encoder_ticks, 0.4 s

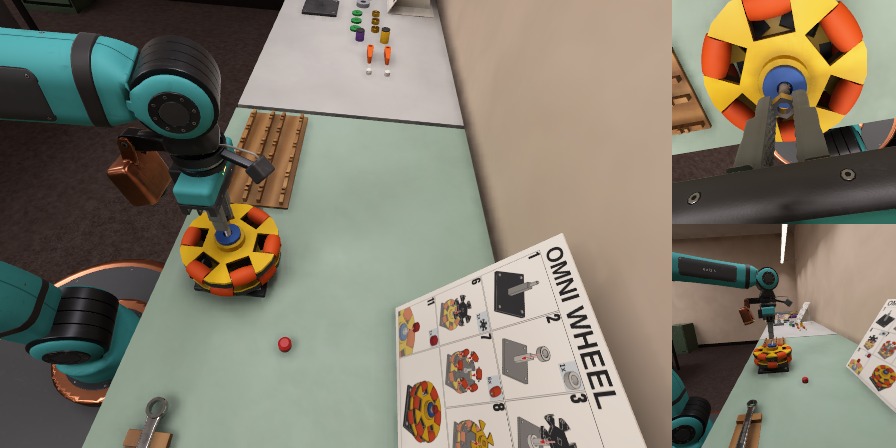R joints -11 -22 121 0 81 -166, 424 73 146, 0 0 -100, -5 -100 0, 16. Camera 590 -260 581, 3 60 -80, 100 2 5
1918,1800,3420,2047,2973,162,16

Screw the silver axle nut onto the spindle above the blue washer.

1919,1803,3444,2048,2946,162,0
